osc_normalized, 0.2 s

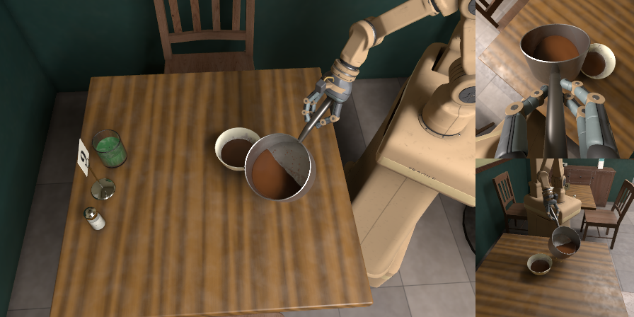R 257 -274 249, 52 -14 -84, -26 -97 0, 8, tips 0 -13 122, 10 14 123, -10 5 123. Camera 857 -145 1032, -45 -26 -86, -50 86 0

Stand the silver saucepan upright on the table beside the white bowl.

[0.055, -0.046, -0.081, -0.015, -0.070, 0.145, 1.00, 0.000, 0.000, 0.000, 0.000, 0.000, 0.000, 0.000, 0.000, 0.000]
